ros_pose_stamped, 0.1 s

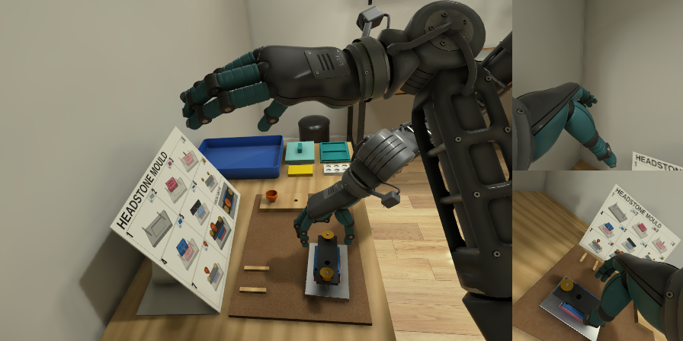R 447 -128 933, 0 0 -100, 100 -1 0, 73, tips 15 3 124, 24 91 125, 7 91 125, -10 40 66. L 559 30 1296, 81 -15 -57, -52 -64 -57, 96, tips 15 12 123, 21 -106 124, 4 -106 125, -13 -107 122. Camera 465 371 1435, 18 -83 -53, -98 -14 -13
right_pose: {position: {x: 0.4473, y: -0.1277, z: 0.9330}, orientation: {x: 0.710, y: 0.704, z: 0.000, w: 0.000}}
right_gripper: {position: 0.0729}
right_thumb: {thumb_x: 0.0148, thumb_y: 0.0028, thumb_z: 0.1242}
right_index: {index_x: 0.0240, index_y: 0.0908, index_z: 0.1255}
right_middle: {middle_x: 0.0066, middle_y: 0.0907, middle_z: 0.1251}
right_ring: {ring_x: -0.0101, ring_y: 0.0398, ring_z: 0.0663}
left_pose: {position: {x: 0.5585, y: 0.0299, z: 1.2962}, orientation: {x: -0.789, y: 0.406, z: -0.443, w: 0.131}}
left_gripper: {position: 0.0960}
left_thumb: {thumb_x: 0.0150, thumb_y: 0.0120, thumb_z: 0.1231}
left_index: {index_x: 0.0211, index_y: -0.1057, index_z: 0.1242}
left_middle: {middle_x: 0.0040, middle_y: -0.1062, middle_z: 0.1253}
left_ring: {ring_x: -0.0126, ring_y: -0.1069, ring_z: 0.1215}

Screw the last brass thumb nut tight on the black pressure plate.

right_pose: {position: {x: 0.4462, y: -0.1335, z: 0.9320}, orientation: {x: 0.691, y: 0.723, z: 0.000, w: 0.000}}
right_gripper: {position: 0.0566}
right_thumb: {thumb_x: 0.0148, thumb_y: 0.0158, thumb_z: 0.1242}
right_index: {index_x: 0.0240, index_y: 0.0798, index_z: 0.1255}
right_middle: {middle_x: 0.0066, middle_y: 0.0787, middle_z: 0.1251}
right_ring: {ring_x: -0.0100, ring_y: 0.0398, ring_z: 0.0664}
left_pose: {position: {x: 0.5585, y: 0.0300, z: 1.2962}, orientation: {x: -0.789, y: 0.406, z: -0.443, w: 0.131}}
